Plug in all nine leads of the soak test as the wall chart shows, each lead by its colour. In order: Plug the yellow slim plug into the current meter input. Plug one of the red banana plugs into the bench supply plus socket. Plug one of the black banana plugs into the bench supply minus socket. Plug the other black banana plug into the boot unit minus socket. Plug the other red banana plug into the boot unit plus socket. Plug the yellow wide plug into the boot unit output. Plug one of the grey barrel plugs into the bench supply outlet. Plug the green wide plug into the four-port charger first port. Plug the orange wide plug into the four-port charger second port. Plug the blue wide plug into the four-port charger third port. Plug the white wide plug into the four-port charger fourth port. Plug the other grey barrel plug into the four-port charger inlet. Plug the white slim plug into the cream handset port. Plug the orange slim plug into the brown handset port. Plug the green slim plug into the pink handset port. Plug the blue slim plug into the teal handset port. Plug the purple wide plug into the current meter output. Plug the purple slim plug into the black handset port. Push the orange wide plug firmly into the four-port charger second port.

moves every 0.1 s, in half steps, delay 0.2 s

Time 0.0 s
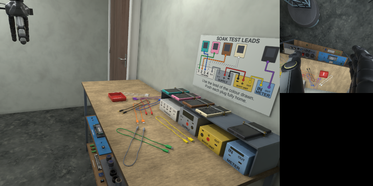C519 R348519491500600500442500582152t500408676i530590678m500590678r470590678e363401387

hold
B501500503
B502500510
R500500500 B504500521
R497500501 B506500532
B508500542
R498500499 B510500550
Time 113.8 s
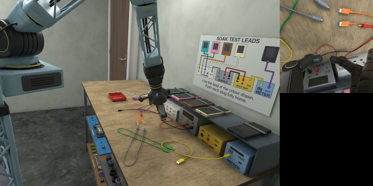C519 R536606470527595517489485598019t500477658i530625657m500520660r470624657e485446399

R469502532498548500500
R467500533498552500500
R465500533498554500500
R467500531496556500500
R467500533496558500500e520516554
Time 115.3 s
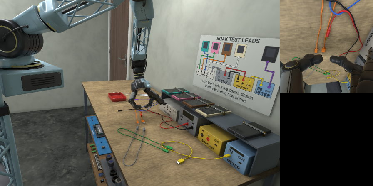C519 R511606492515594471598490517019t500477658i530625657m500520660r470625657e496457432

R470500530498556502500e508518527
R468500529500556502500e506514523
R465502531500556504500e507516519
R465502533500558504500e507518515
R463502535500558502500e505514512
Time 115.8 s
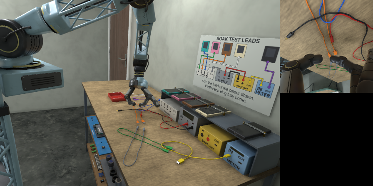C519 R503606499498594467595492471019t500477658i530625657m500520660r470625657e497461438

R461504535500556502500e505512510
R455506536500556504500e505514510
R453508538502556504500e503510508
R451508540502552502500e501506510
R453508538502542502500e501506510
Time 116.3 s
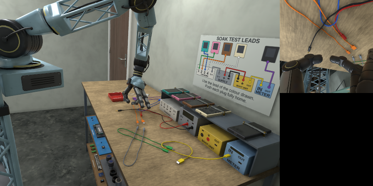C519 R492607508479594472568493427019t500477658i530625657m500520660r470625657e498464442

R459508533502530502500e501506512
R470508522502520502500e502506506
R483504511
R494502504
R500500502500500500500
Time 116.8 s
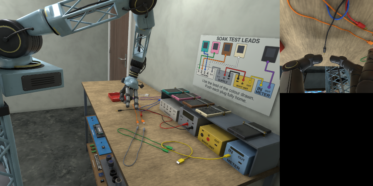C519 R482610517471594481543495410019t500477658i530625657m500520660r470625657e498466445

R500500500
hold
hold
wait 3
R494516498500502500500
R489534493502504500500
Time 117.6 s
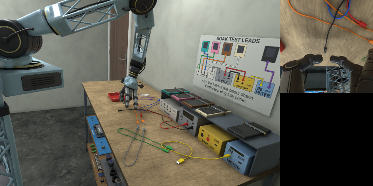C519 R481610517471594481543495410019t500477658i530625657m500520660r470625657e498466445

R485546493502504500500e510524505
R488544495500504498500e509526507
R494540498
R496534500
R498526500
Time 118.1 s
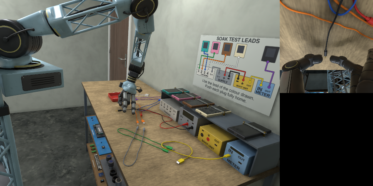C519 R479619515471594482540495409019t500477658i530625657m500520660r470625657e500472447

R500518498
R500510498
hold
Rt500500501
hold
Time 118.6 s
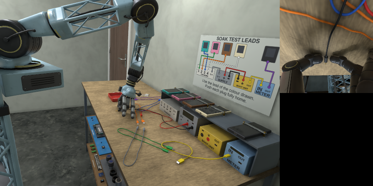C519 R479624515471594482540495409019t500478657i530625657m500520660r470625657e501474449

hold
Rt500500502
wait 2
R502504498t500502501m500496500
R504504498500502500500t500504501m500495500
Rm500495500
Rt500503501m500495500
Rt500503501m500495500
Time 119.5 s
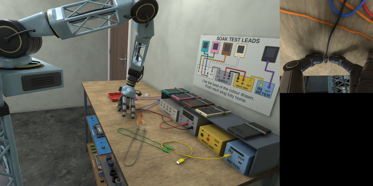C519 R479624515471594483539496408011t500481657i530625657m500516660r470625657e501474448

Rt500503501m500495500
Rt500503501m500495500
Rt500499500m500498499
Rt500501499i500497503m500496497r500497503
Ri500493506m500495497r500495505
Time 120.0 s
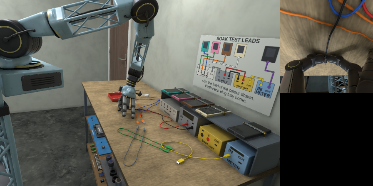C519 R479624516471594483539496408004t500483658i530625657m500511661r470625657e501474448

Rt500503499i500493506r500493506
Ri500493506r500492506
R504500500500500502500i500493506
R508494503r500493505
R512486505m500495498r500493505
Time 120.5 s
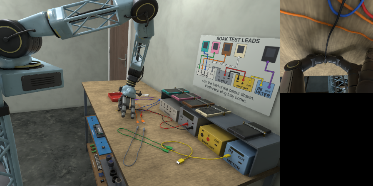C519 R479624515471594482539495408004t500483657i530622659m500510660r470616664e501474449

R513480507t500504498i500494504m500494497r500492505e501496488
R514474505i500495504r500493504e499492488
R512474503i500495504r500493504e499492488
R506484502t500502499i500495504m500496498
R502494502i500499500r500499500
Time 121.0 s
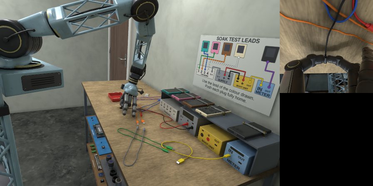C519 R483618516471594483539495408003t500483657i530613667m500510660r470605671e500472447

Ri500502498r500502499
Ri500504497r500504498
R498496500t500503499i500506495m500495498
R498480500t500505498i500505496m500493496r500499501
R500458500t500506497i500502499m500492495r500494503
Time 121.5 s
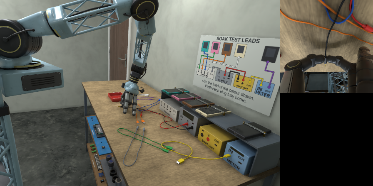C519 R483618517470594483539495408003t500483658i530609670m500510660r470606671e501472446

R504430498i500501499m500491495e484454479
R508412495i500501499r500494503e479442468
R521406488t500507497i500499501m500490495r500494503e479446460
R532414482500496500500t500508496i500495503m500488493e481454460
R540436479498490502500t500509495i500495503m500486492
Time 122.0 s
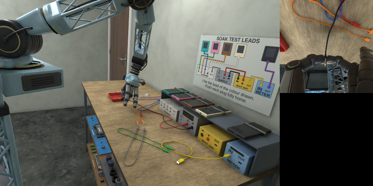C519 R484602516471594483539495408003t500483658i530609669m500510660r470599674e497462442

R540456477498478502500t500510494i500497501m500484490
R546472474498466500500t500511493i500497501m500483489
R557476470500454498500t500512493i500496502m500481488r500499500e499498486
R561484469500446498500i500494503e503504486
R559492467498442498500i500494503e503506490
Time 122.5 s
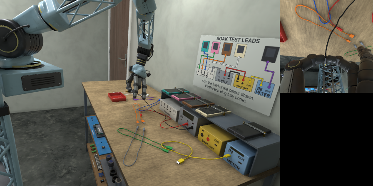C519 R497587509476594477560495420003t500484658i530602673m500510661r470595676e493454434

R553496470498442498500e501502492
R546498472500442496500t500513492i500497501e501500488
R545500470500442496500e499496484
R543500469500442496500e498494480
R539502469500442498500e496492476
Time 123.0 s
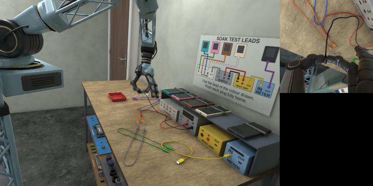C519 R510586502491595469590494456003t500484658i530596676m500510661r470595676e494454431

R537502469502440498500e494490471
R535502469502442498500e493490465
R533502469502442496500e493492461
R531504466502442496500e492492455
R529504466502442498500e490492451
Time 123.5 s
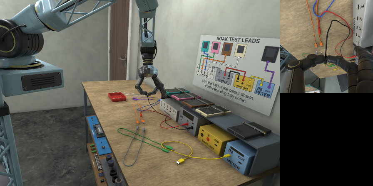C519 R521587493511595471599493514003t500484658i530595676m500510661r470595676e493452422

R529506466502442500500e490494447
R529506466502442500500e489494443
R527508464504442500500e487496439
R525508462504442500500e485498433
R523508460504442500500e486502431
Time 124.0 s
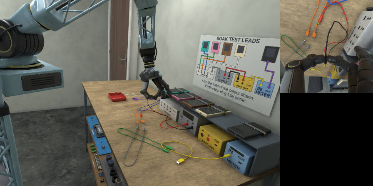C519 R529588485523596482581492558003t500484658i530595676m500510661r470595676e491451411

R525508460502442500500e484504428
R523510460502442500500e482508428
R523512458504442500500e480512426
R526510456504442500500e480516424
R526510454502444502500e482520428
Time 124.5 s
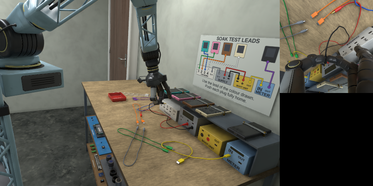C519 R535591475528596498540491591003t500484658i530595676m500510661r470595676e487452393

R526512456502446502500e482524430
R523512458502450502500e483530432
R526512454502452502500e483534434
R526512452502454502500e485540437
R528514450502454502500e485548435
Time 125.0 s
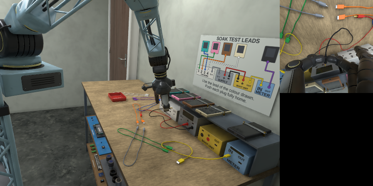C519 R542593464524596512492489599003t500484658i530595676m500510661r470595676e482458375

R528516448502458500500e487554439
R531518444500464500500e487556443
R531520442500476500500
R533522440500486500500
R538528429e489542463
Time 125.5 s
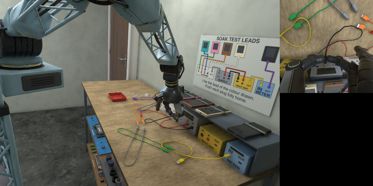C519 R549598451516597521456488589003t500484658i530595676m500510661r470595676e479470358

R545536419e489548463
R550544422e494554469
R553548440t500511494i500499501m500483490r500499501
R554544476t500510494m500485491
R552538506t500511493m500483489
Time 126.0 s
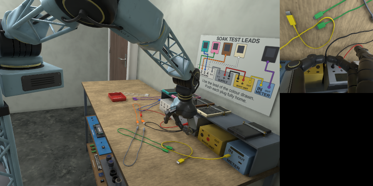C519 R562608431515597522453488587003t500484658i530595676m500510661r470595676e477486348

R543528520t500512492i500499500m500481488
R529516514
R515506507
Rt500509494m500486491
Rt500506496i500499500m500490495r500499500
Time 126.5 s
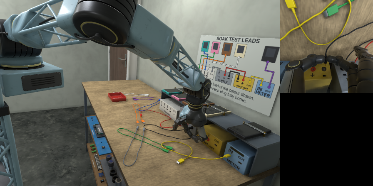C519 R572615433515597521453488587003t500484658i530594677m500510661r470594677e483493353

Ri500499500
Ri500501500r500501500
hold
hold
hold
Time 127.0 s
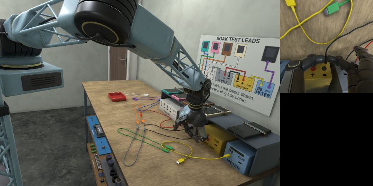C519 R572615433515597521453488588003t500484658i530595676m500510661r470595677e483493353

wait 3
R508500503t500507495m500488493r500500499
R514500505t500508495
R518500505m500487492e509518507
R518500503e508518505
R512502503e507512507
R510504505e507504509
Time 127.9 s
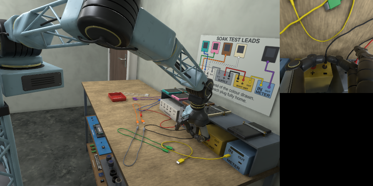C519 R575615434515597521453488588003t500484658i530595677m500510661r470594676e484495355

R507506507
R507506507
R508504505
R508500505
R510496505t500510495m500484490
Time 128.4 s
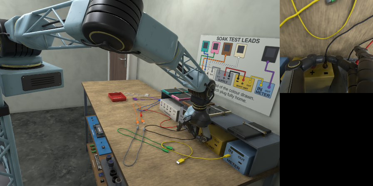C519 R577616435515597521453488588003t500484658i530595677m500510661r470595676e486496356

R512494505t500511494m500481489
R512492505t500513493m500479487
R512492505t500514491m500477484
R510492505t500516490m500475482
Rt500517489m500473481
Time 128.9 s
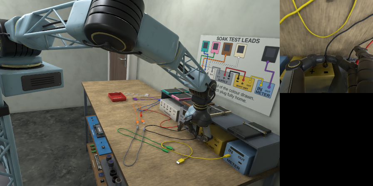C519 R578616435515597521453488587002t500484659i530595676m500510661r470594676e487497358

R507494507
R505494506
R505494508
hold
hold
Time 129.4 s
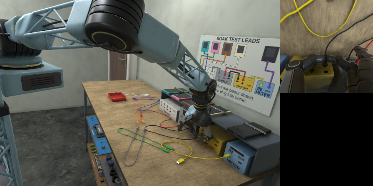C519 R578616436515597521452489587002t500484659i530595676m500509661r470594676e487496358

R504494502498502506500
R502492500495500510500
R504492500497500508500
R504492502
R506492504500502500500
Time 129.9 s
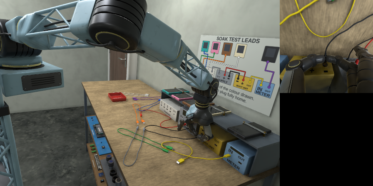C519 R578615435510598518452488587002t500484659i530595676m500509662r470594676e488496360

R510494505
R512494505
R512494505
R512494505
hold
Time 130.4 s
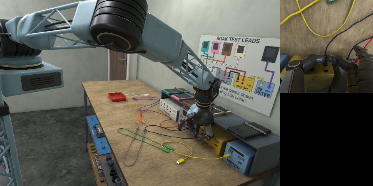C519 R579615436509598518451488587002t500484659i530595676m500509662r470594676e489497361

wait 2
R508496505t500518489
R506498502t500513491i500508496m500481486r500508497
R502498500t500504496i500517491m500495494r500520489
R500500498t500497499i500521488m500506498r500525485
R494502498504504498500t500496499i500516489m500508498r500519488e489506483
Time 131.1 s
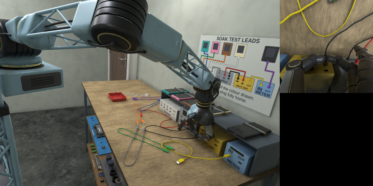C519 R579615436509598518451489586002t500485659i530599674m500510662r470597675e489497361

R490502495506502495500t500495500i500512491m500508500r500518486e482506472
R487502493511498489500t500497500i500510492m500504501r500509492e473508460
R484502497513496487500t500499500r500505496
R488506497511496489500m500499500r500501499
R494508498509498493500
